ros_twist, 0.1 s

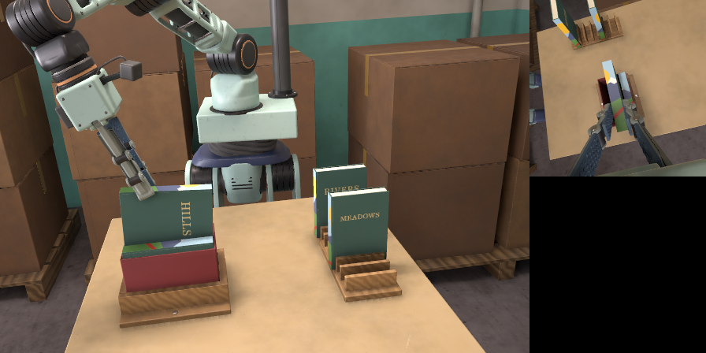R 636 -124 222, -4 35 -93, 99 13 0, 21. Base. Camera 1363 82 516, -93 -1 -38, 1 100 -6

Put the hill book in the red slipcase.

twist: {linear: {x: 0.000, y: -0.024, z: -0.065}, angular: {x: 0.19, y: 0.08, z: 0.00}}
gripper: {position: 0.000}
cmd_vel: {linear: {x: 0.000, y: 0.000}, angular: {z: 0.00}}
